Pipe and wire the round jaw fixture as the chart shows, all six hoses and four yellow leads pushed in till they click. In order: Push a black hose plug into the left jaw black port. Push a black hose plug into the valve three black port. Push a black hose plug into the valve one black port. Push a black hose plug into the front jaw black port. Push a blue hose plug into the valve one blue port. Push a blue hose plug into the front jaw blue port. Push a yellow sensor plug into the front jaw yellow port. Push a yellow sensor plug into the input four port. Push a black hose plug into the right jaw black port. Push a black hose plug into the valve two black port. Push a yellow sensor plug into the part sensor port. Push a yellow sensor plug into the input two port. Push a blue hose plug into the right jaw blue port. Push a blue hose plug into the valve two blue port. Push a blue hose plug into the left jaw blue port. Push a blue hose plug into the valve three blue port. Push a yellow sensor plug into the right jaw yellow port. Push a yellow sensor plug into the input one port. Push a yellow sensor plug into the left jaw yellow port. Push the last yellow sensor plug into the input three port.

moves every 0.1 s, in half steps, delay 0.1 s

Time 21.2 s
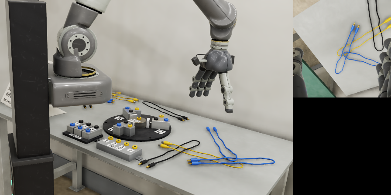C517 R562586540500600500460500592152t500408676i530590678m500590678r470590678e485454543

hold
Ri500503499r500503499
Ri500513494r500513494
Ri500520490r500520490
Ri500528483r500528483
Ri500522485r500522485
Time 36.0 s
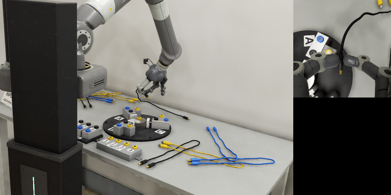C517 R501624677452581534564505577006t500483658i530614666m500512660r470614665e498488609

R456492477541498547500t500507496m500489494r500498501
R462486459542508545500
R467488447541516544500t500508496i500504497m500488494r500498502
R470498438540520540500m500487493r500498502
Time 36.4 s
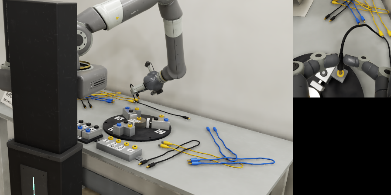C517 R491621669433548556565502576006t500483658i530613667m500512660r470612666e517500590

R477522449533520532500t500509495i500504497m500486492r500497502
R485546468523514520500
R492544485512506511500t500510494i500501499m500485491
R496520495m500484491r500498501
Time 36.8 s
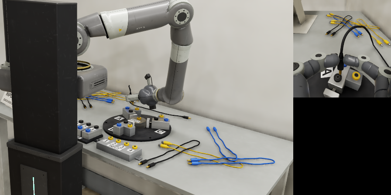C517 R488628662434526570573500569006t500483658i530614666m500512661r470609669e528518576

R499504498
Rt500511493i500501499m500483489r500496503
Rt500509495i500499501m500486492r500492505
Ri500498501r500492505
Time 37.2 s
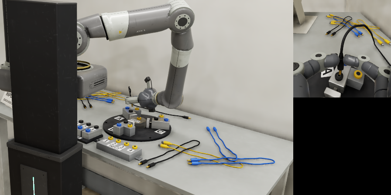C517 R488628662433526570573500569006t500483658i530610669m500512661r470605671e529519576

R499506498498500501500
R499518496498500504500i500499501r500496502
R497522497501500504500i500495503e504524507
R496516501e502518509
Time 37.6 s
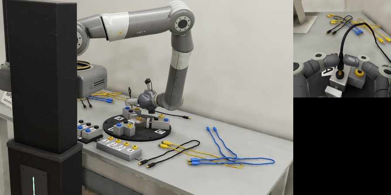C517 R488631661433525570572502569006t500483658i530608670m500512661r470599675e529522576

R495510504i500497502r500498501
R497508503i500497501r500498501
R500508500
R503506497
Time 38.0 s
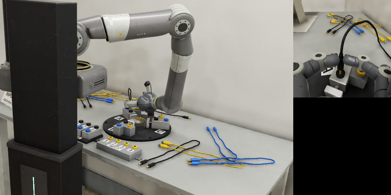C517 R487633662433524570572502569006t500483658i530602673m500512661r470597676e530524577

R506510492t500510494i500496502m500485491r500499500
R509514489t500512493i500494503m500483489
R509516489t500513492m500480487r500499500
R506516495t500515491m500477485r500499500
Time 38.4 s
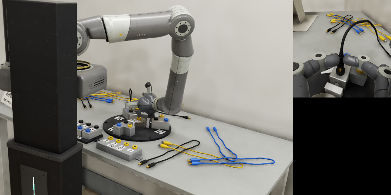C517 R488634661433524570573502569006t500483658i530597675m500512661r470596676e530526577

R503518497t500516489i500497501m500475483
R503518497t500518488m500473481
R505516496
hold
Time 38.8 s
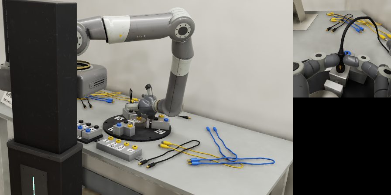C517 R488636661433524570573502569005t500483658i530594676m500512661r470595676e530528577

R503510497
hold
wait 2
R503512497
R503516497
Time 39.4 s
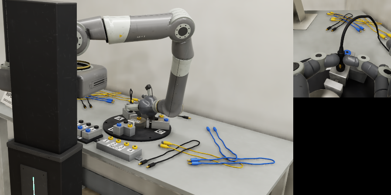C517 R488636661433524570573502569005t500483658i530594676m500511661r470595676e530528577

R503518497
hold
hold
hold
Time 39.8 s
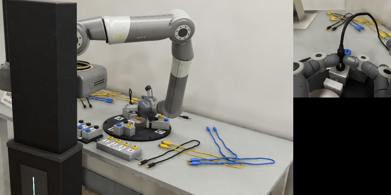C517 R488637661433524570573502569005t500483658i530594676m500511661r470595676e530529577

hold
R503494495
R503480495
R502480499t500516490m500475482r500499500
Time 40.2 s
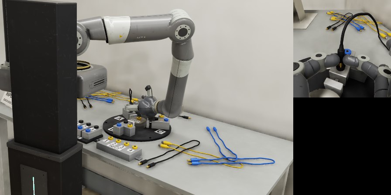C517 R489636660433525570573502569005t500483658i530594676m500511661r470595676e530526576

Rt500513492i500497501m500479486r500497502
Rt500509494i500495502m500485490r500495502
Rt500508495i500497501m500487492r500497501
R498494501i500501500r500500499
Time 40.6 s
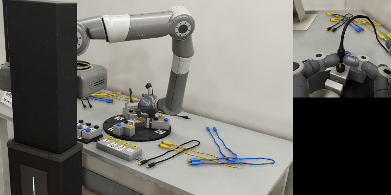C517 R489635660433524570573502569005t500483658i530591678m500511661r470591678e530526576

R498470501500498500500r500503499
R500442503500492500500
R504430507501478502500
R505434514501462502500t500510494i500501499m500484490r500501500
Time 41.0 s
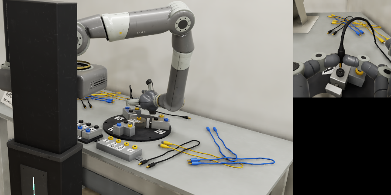C517 R488626660430524567569502572005t500483658i530593677m500511661r470594677e528517578

R507460520503452503500t500512493m500481488
R506488522503448503500t500513492m500479486
R506506516501448504500t500515491m500476484
R505514512500448503500t500517489m500474481
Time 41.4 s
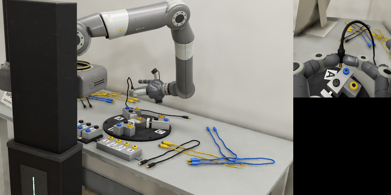C517 R490619664411523539540501592005t500483658i530594676m500511661r470594677e525522591

R499526496502450499500m500473480
R493532482503450497500
R487530485503452503500
R482528495501456507500
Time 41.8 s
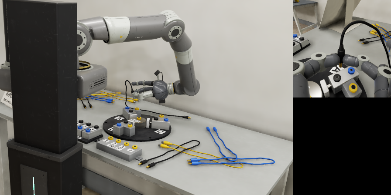C517 R489624661403523503503500600005t500483658i530594676m500511661r470594677e521537604

R486542499498470507500
R492554499498486504500
R496538498t500516490m500475482
R499514498t500514491i500499501m500477484r500499500
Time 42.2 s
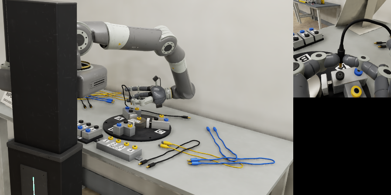C517 R487633661403519485485500599005t500483658i530594676m500511661r470594677e517551610

Rt500513492m500479486
Rt500509494i500497501m500485490r500497501
Rt500508495i500498501m500486491r500499500
Ri500500499
